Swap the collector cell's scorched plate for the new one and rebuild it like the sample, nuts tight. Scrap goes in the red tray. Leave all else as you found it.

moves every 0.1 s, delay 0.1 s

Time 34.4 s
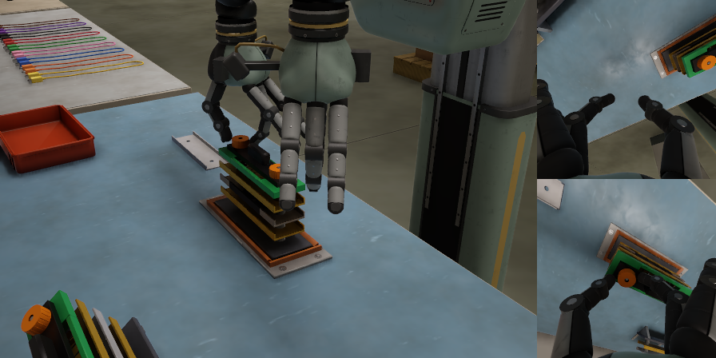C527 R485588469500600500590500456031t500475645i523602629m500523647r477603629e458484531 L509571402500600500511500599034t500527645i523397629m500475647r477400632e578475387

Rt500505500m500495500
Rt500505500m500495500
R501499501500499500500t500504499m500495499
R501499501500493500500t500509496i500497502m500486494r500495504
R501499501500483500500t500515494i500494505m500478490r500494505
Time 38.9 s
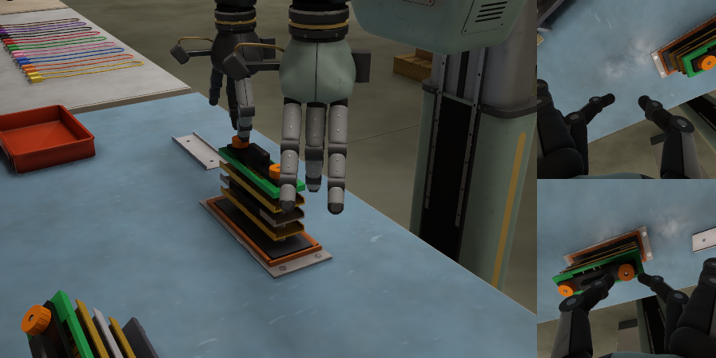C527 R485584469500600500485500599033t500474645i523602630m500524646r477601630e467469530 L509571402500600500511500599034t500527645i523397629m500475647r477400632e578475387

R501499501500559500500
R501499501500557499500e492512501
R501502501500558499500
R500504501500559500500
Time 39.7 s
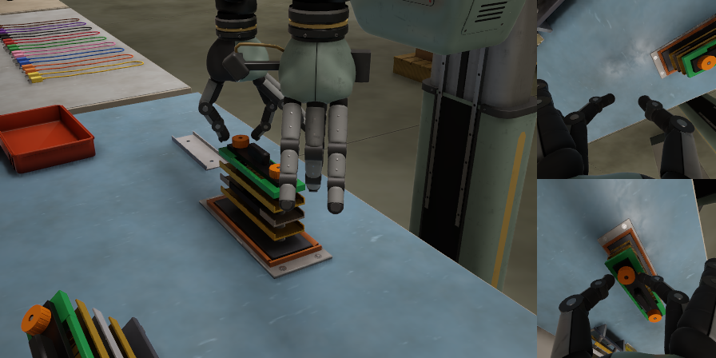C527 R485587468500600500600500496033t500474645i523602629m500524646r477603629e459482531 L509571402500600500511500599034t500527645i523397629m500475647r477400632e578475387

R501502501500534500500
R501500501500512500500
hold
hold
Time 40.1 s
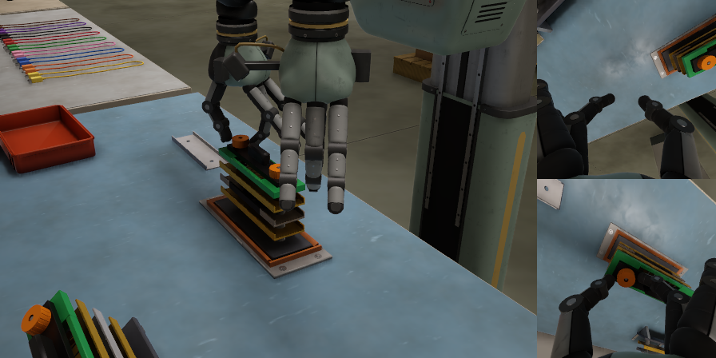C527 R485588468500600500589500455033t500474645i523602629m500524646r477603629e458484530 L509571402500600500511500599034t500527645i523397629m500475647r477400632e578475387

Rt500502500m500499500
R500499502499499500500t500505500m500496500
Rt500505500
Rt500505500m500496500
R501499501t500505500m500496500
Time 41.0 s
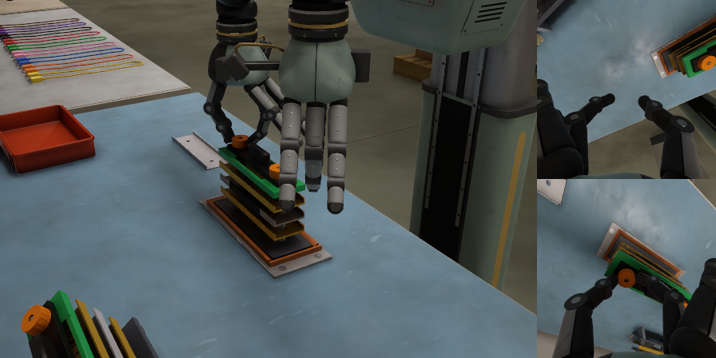C527 R485588469500600500593500463022t500480645i523602629m500519647r477602629e458484531 L509571402500600500511500599034t500527645i523397629m500475647r477400632e578475387

R501499501500449501500t500516493i500494505m500477490r500494505e506488498
R501499502500442501500t500517493i500494505m500477490r500494505
R501499502500441501500i500494505r500494505e508486497
R501498501500441500500i500493505r500494505
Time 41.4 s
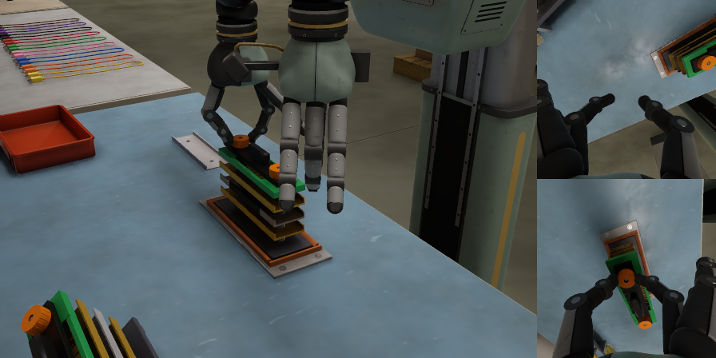C527 R485588469500600500593500537019t500481645i523595635m500517646r477596635e461480530 L509571402500600500511500599034t500527645i523397629m500475647r477400632e578475387

R501498502500441500500i500493504r500494504
R501499502499441500500i500494504r500496503e510487498
R501498502499440501500i500493504r500497502
R501498502500441501500i500493504r500497502
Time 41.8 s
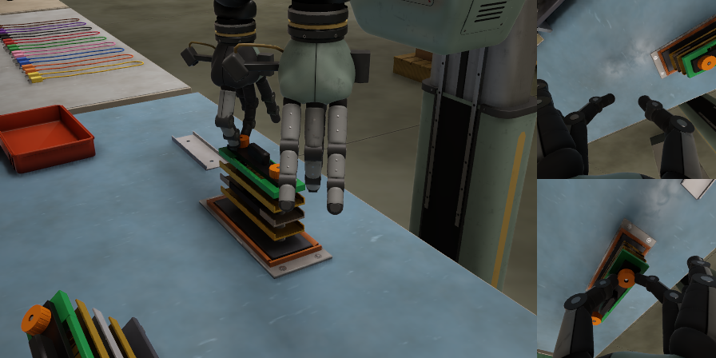C527 R485588469500600500530500595019t500481645i523588640m500517646r477590639e465474529 L509571402500600500511500599034t500527645i523397629m500475647r477400632e578475387

R501499502500441501500i500496502r500499501
R501499502500441501500i500497502r500499501e512487496
R501498502500441500500
R501498502500441500500i500498501r500500499
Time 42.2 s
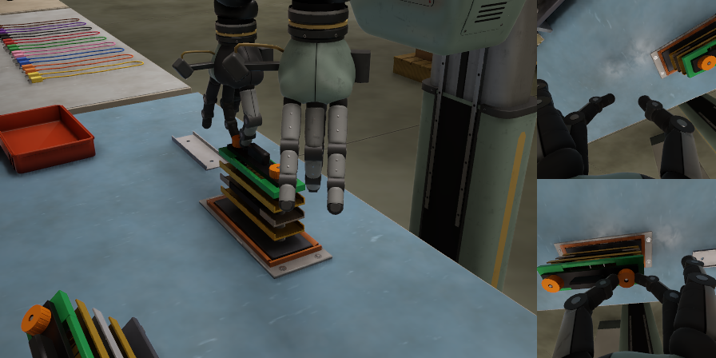C527 R485588468500600500445500583019t500481645i523582644m500517646r477588641e470468527 L509571402500600500511500599034t500527645i523397629m500475647r477400632e578475387

R501499502499440501500i500500499r500501499e513488495
R501498503499440501500i500501499r500499500
R500498502500441501500i500499500r500495503
R500498502500441500500i500497501e516489493
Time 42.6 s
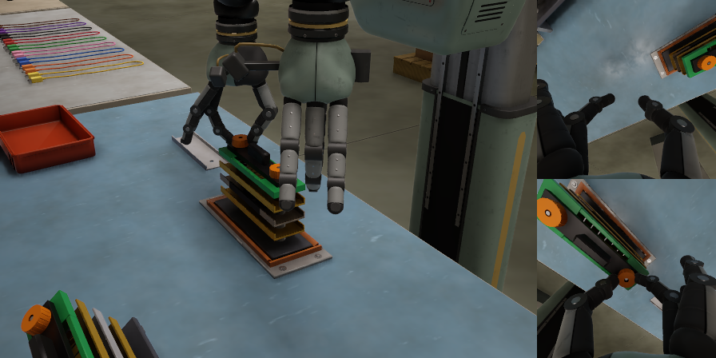C527 R485588468500600500400500509019t500481645i523581644m500518646r477587641e475463525 L509571402500600500511500599034t500527645i523397629m500475647r477400632e578475387

R500497502500444500500
R500497502500466501500
R500497502500488500500
hold
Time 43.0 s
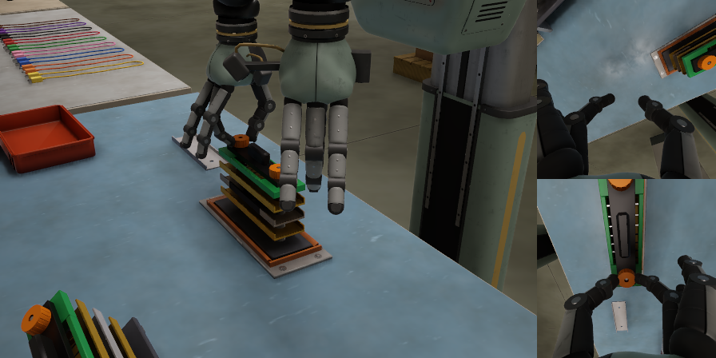C527 R485588468500600500415500448019t500481645i523578645m500518646r477583643e482459523 L509571402500600500511500599034t500527645i523397629m500475647r477400632e578475387

hold
Rt500512495m500482493
R500497502500502501500t500504499m500494498
Rt500499500m500501500
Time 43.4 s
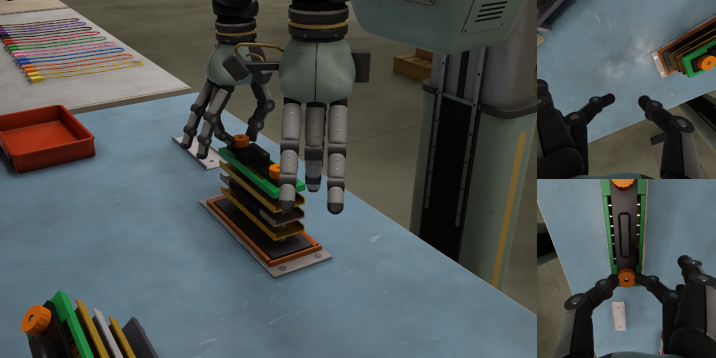C527 R485587468500600500415500447020t500481645i523578645m500518646r477583644e481459523 L509571402500600500511500599034t500527645i523397629m500475647r477400632e578475387

hold
Rt500499500
R500499502499502500500m500500499
R500499502499510499500t500497500m500502500
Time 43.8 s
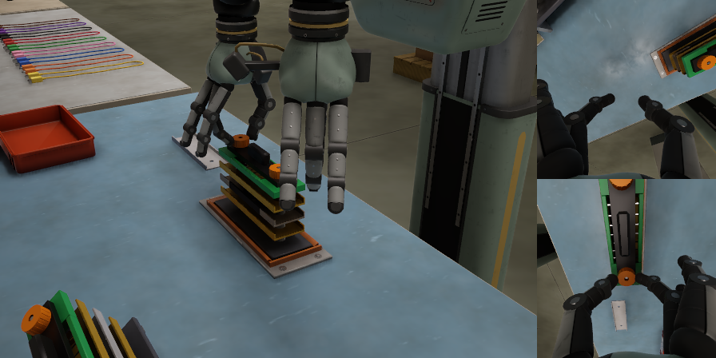C527 R485587469500600500414500449024t500479645i523578645m500520647r477583644e482459523 L509571402500600500511500599034t500527645i523397629m500475647r477400632e578475387

R500498502500521499500t500495499i500508496m500505500r500507496
R501495501500537499500i500514492m500504500r500511493
R501492501500551500500t500497500i500514492m500503500r500511493
R500492502500558500500i500513492r500510493
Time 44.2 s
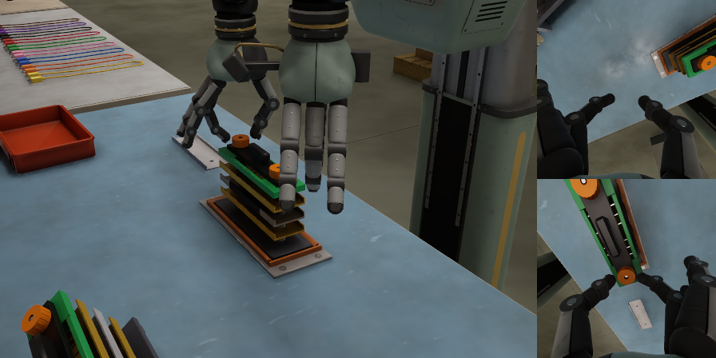C527 R485586469500600499401500489031t500475645i523587640m500524646r477590639e478460525 L509571402500600500511500599034t500527645i523397629m500475647r477400632e578475387

R501494502500558499500i500510493r500508493e489508506
R501496501500557499500i500509493e490509504
R501498501500558499500r500504497e488511503
R501499501500558499500i500504497r500506495
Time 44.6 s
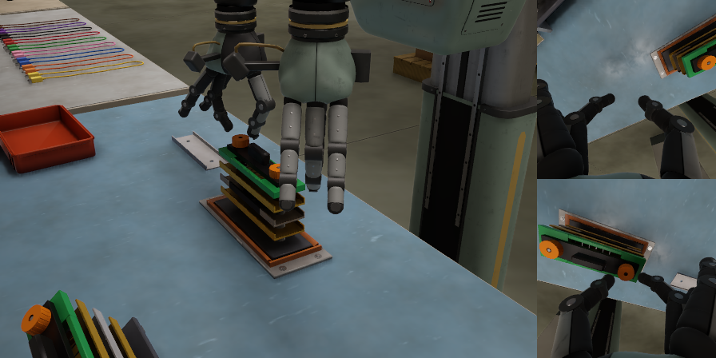C527 R485584469500600500428500570033t500474645i523600631m500524646r477596635e473463528 L509571402500600500511500599034t500527645i523397629m500475647r477400632e578475387

R500500502500558499500
R500500502500558500500
R501499501500558500500e491512501
R502499501500559499500
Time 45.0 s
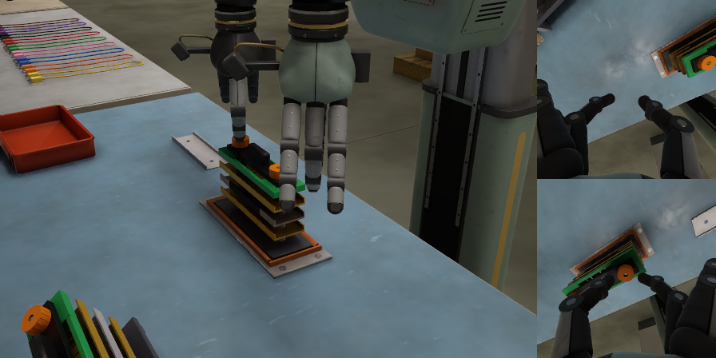C527 R485584469500600499508501600033t500474645i523603629m500524646r477602630e467469530 L509571402500600500511500599034t500527645i523397629m500475647r477400632e578475387

R501500501500558499500 L501499501
R500502501500559499500e491514500
R500504501500559499500
R501505501500558499500
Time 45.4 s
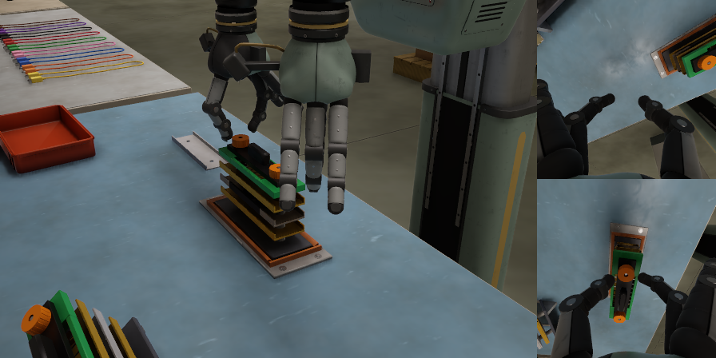C527 R485584469500600499582500557033t500474645i523603629m500524646r477602630e463475531 L509571402500600500511500599034t500527645i523397629m500475647r477400632e578475387

R501506502500558499500e492517498
R500506502500558499500e493515498
R500505501500554500500e493515498
R501503501500534500500e496511498
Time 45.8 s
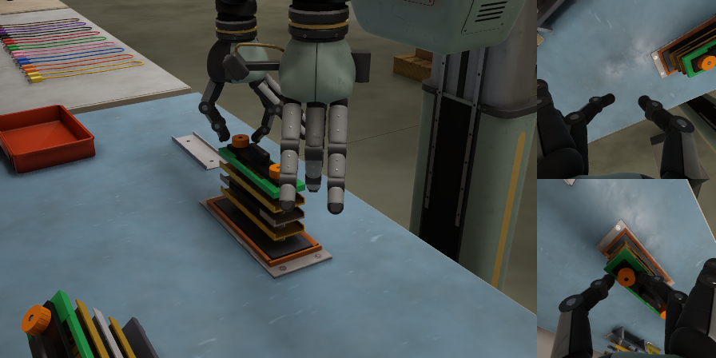C527 R485587469500600499597500474033t500474645i523603629m500524646r477602630e459481531 L509571402500600500511500599034t500527645i523397629m500475647r477400632e578475387

R501501501500513500500
R501499501
hold
Rt500502500m500499500
R500499502500499500500t500505500m500496500
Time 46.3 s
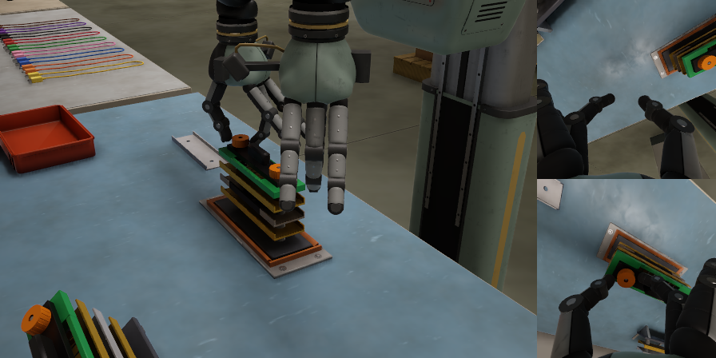C527 R485588468500600500589500455033t500474645i523603629m500524646r477602629e458484531 L509571402500600500511500599034t500527645i523397629m500475647r477400632e578475387

Rt500505500
R500499501500499500500t500505500m500496500
Rt500505500m500496500
R501499501t500505500m500496500
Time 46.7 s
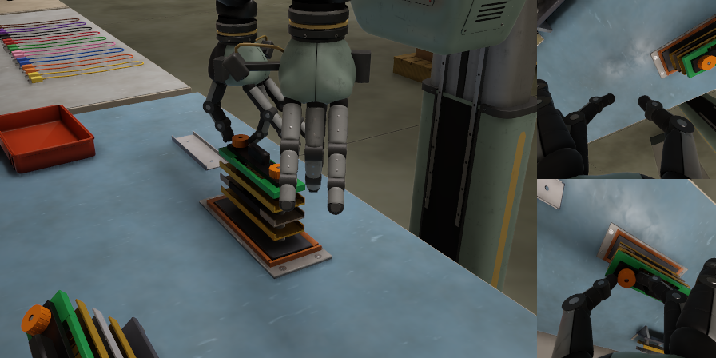C527 R485588469500600500590500456025t500478645i523603629m500521646r477602629e458484531 L509571402500600500511500599034t500527645i523397629m500475647r477400632e578475387

R501499501500499500500t500501500m500500501
R501499501500493500500t500506498i500499501m500491497r500499501
R501500501500483500500t500512495i500496504m500482493r500496503
R501500502500465500500t500516493i500493506m500477489r500493506
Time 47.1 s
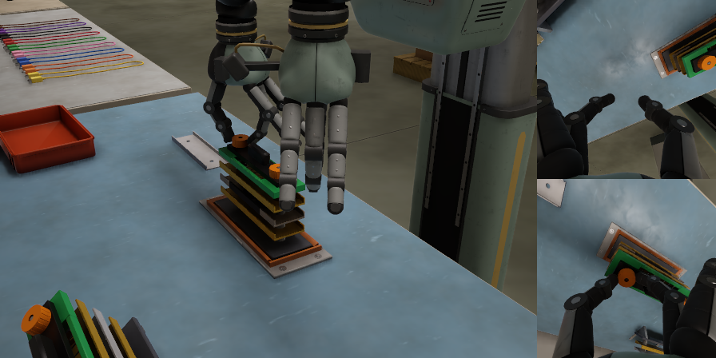C527 R485588468500600500592500460022t500479645i523602629m500519647r477602630e459484530 L509571402500600500511500599034t500527645i523397629m500475647r477400632e578475387

R501499502500450500500i500493506m500478490r500494505e506488499
R501499502500443501500t500517493i500493505m500478490r500494505
R501498502499441501500i500493505r500494505
R501498502499440500500r500494504e508487499
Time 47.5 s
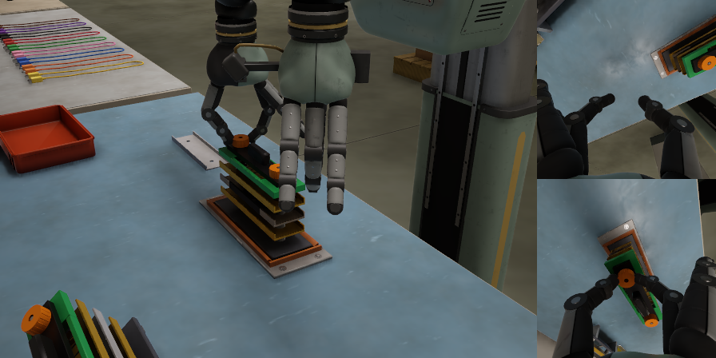C527 R485588469500600500597500525019t500481645i523595636m500517646r477595635e461479530 L509571402500600500511500599034t500527645i523397629m500475647r477400632e578475387

R501499502500441500500t500516494i500493504m500478491
R501499502500441501500r500496502
R501498502499441501500i500494503r500495503e511487496
R501498502500441501500i500494503r500494503
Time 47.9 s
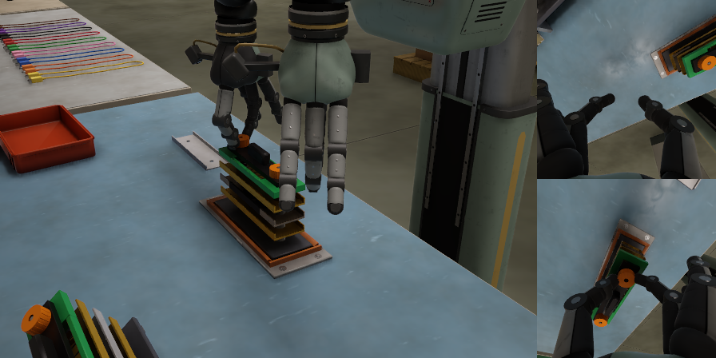C527 R485588469500600500540500592019t500481645i523587641m500517646r477589640e465474529 L509571402500600500511500599034t500527645i523397629m500475647r477400632e578475387

R501499502500441501500
R500499502500442500500i500495503r500496502
R500498502500441500500i500496502r500496502e513487496
R501499502499442500500
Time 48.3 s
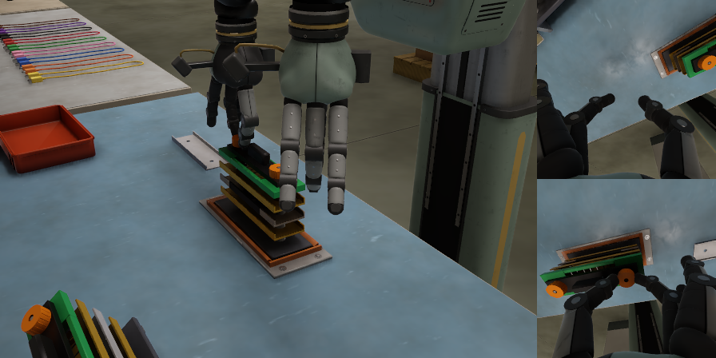C527 R485588469500600500453500589019t500481645i523581644m500517646r477583643e470468527 L509571402500600500511500599034t500527645i523397629m500475647r477400632e578475387

R501499502499440501500
R500498502500440501500i500499500r500497501e515488494
R500498502500441501500
R500497502500440500500
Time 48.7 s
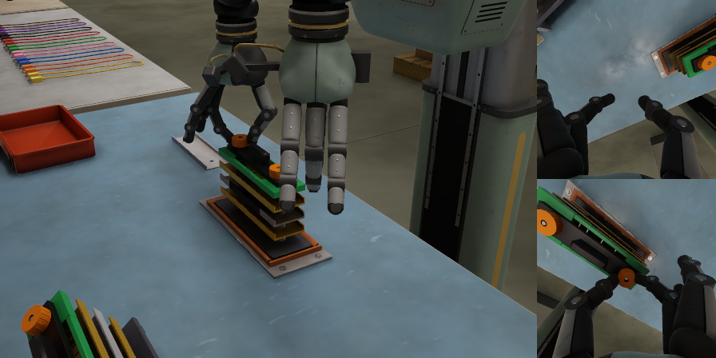C527 R485588468500600500402500520019t500481645i523578645m500517646r477579645e476463525 L509571402500600500511500599034t500527645i523397629m500475647r477400632e578475387

R500497502500444500500
R500498502499466500500e511493496
R500497502499488500500
hold
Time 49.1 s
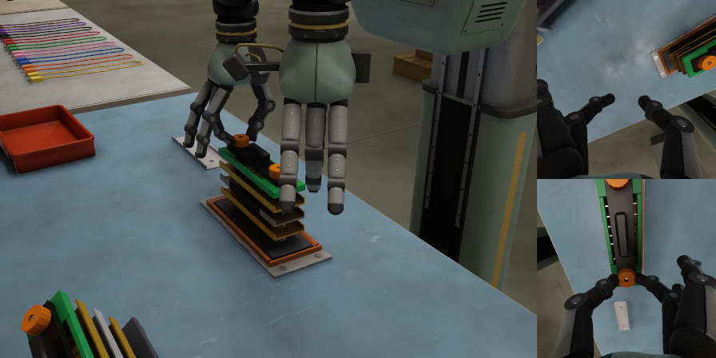C527 R485587468500600500414500449019t500481645i523577645m500518646r477577645e482459523 L509571402500600500511500599034t500527645i523397629m500475647r477400632e578475387

R500498502500500500500
Rt500512496m500482493
R500497502500501500500t500504499m500494498
R500497502500502500500t500499500m500501500
